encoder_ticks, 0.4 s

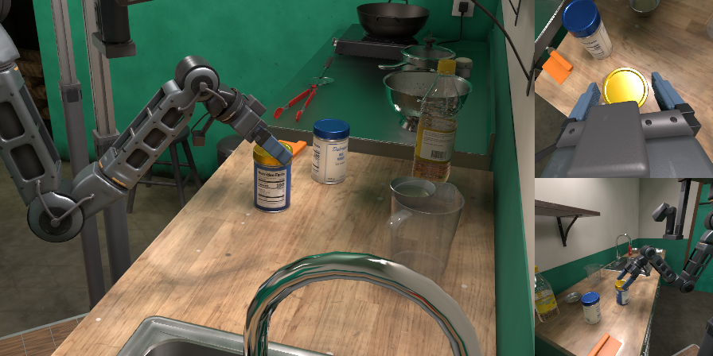R joints -46 10 -29 128 11 -93 -3, 430 512 133, 6 70 -71, 100 -9 0, 94. Torso joints 480. Camera 1445 -39 645, -79 42 -45, 46 89 2
1519,2165,1722,3508,2170,993,2011,94,480

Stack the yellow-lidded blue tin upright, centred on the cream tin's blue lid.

1522,2150,1721,3493,2166,1019,2000,54,480
